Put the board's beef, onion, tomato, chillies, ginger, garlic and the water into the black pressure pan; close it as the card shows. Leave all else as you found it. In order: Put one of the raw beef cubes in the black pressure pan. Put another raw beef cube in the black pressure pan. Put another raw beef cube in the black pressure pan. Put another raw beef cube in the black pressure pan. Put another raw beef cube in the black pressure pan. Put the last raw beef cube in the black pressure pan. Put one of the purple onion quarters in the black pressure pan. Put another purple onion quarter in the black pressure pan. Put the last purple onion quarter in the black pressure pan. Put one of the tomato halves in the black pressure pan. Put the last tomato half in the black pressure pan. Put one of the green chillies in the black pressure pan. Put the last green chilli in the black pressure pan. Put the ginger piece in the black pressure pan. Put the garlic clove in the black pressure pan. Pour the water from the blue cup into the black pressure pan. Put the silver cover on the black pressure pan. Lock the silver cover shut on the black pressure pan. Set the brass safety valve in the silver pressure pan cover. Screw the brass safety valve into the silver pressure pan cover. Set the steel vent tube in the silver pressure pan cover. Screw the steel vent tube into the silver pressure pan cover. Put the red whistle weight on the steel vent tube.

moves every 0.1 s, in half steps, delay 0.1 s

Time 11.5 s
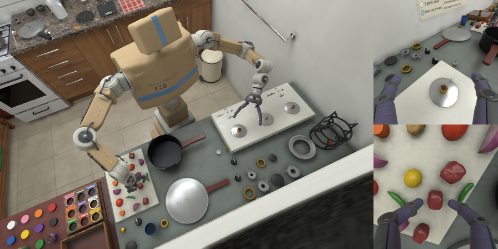C562 R404785295500600501571499570045t500469646i500530647e372684327 L565748378468553422407500538126t500575646i500426647e570718484

R498510502
hold
R498498502
Rt500505500i500494500
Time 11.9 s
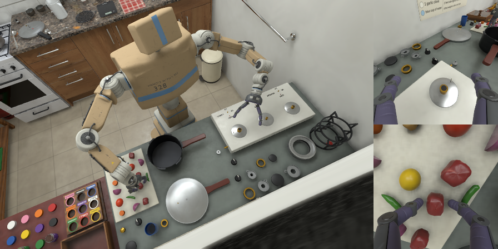C562 R404787295500600500571500570045t500469646i500530647e372685327 L565748378468553422407500538126t500575646i500426647e570717485

hold
Rt500505500
Rt500505500i500494500
Rt500505500i500495500
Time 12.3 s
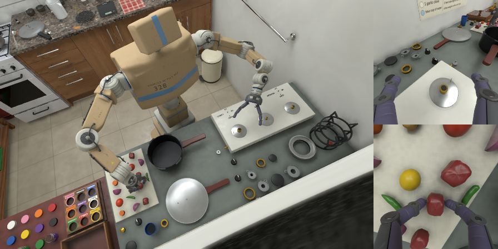C562 R404787295500600500571500570033t500475646i500524647e372685327 L565748378468553422407500538126t500575646i500426647e570717484

Rt500505500i500494500
Rt500501499i500498499
Rt500504499i500493498
Rt500507497i500489496
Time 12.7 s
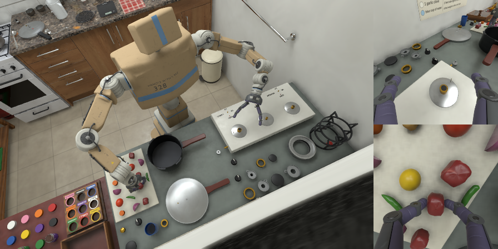C562 R404787295500600500571500570029t500477646i500522647e372685327 L565748378468553422407500538126t500575646i500426647e570717484

Rt500510497i500486495
Rt500509497i500487496
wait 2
R500484502
R500466502
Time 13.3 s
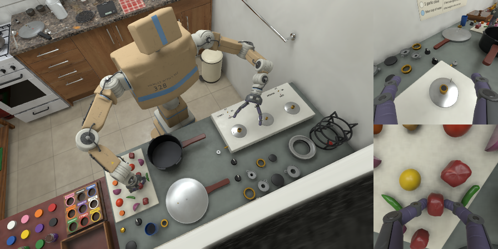C562 R404787295500600500571500570026t500478646i500521646e372685327 L565748378468553422407500538126t500575646i500426647e570717485

R502442506
R508420514
R522414534
R538424554
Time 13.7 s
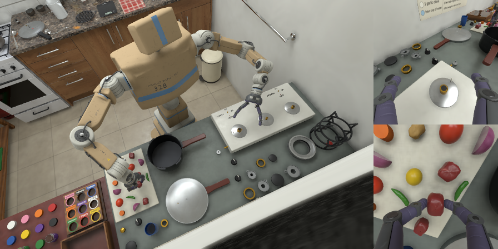C562 R406774297501600499571500570026t500478646i500520646e368677328 L565748378468553422407500538126t500575646i500426647e570717485

R548436570
R550450584e516472500
R546470594e520480498
R540486600e524484496
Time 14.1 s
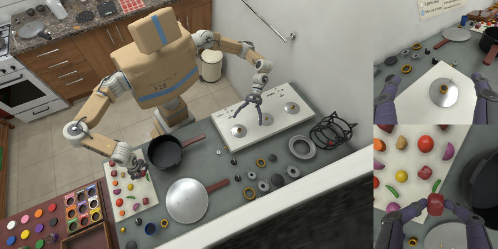C562 R416761313500600499571501570026t500478646i500520646e369672329 L565748378468553422407500538126t500575646i500426647e570717484

R538496604e538478496
R536498608
R536498608
R534502606
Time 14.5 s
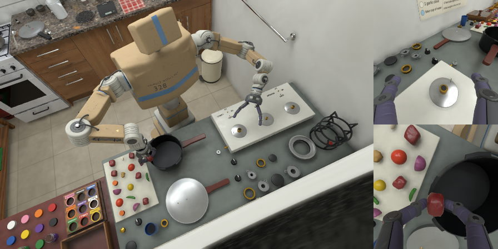C562 R424761335500600499571501570026t500478646i500520646e378668328 L565748378468553422407500538126t500575646i500426647e570718484

R530524592
R524550578
R514578548
R504592518
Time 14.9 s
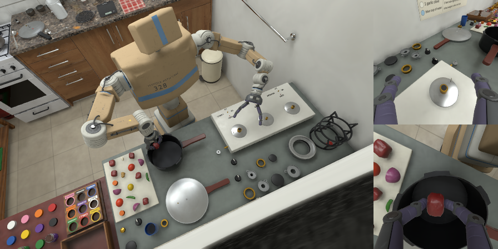C562 R431768353500600499571501570026t500478646i500520646e394676326 L565748378468553422407500538126t500575646i500426647e570718484

R498586502
R496566500
R496546502
R496530500
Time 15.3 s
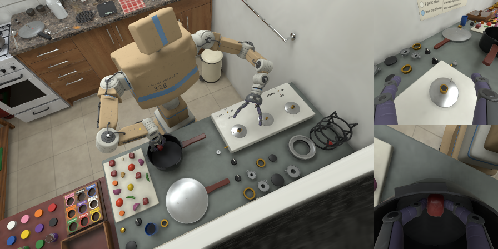C562 R431786353500600500571500570026t500478646i500520646e396688326 L565748378468553422407500538126t500575646i500426647e570718484

R498514500
hold
hold
hold
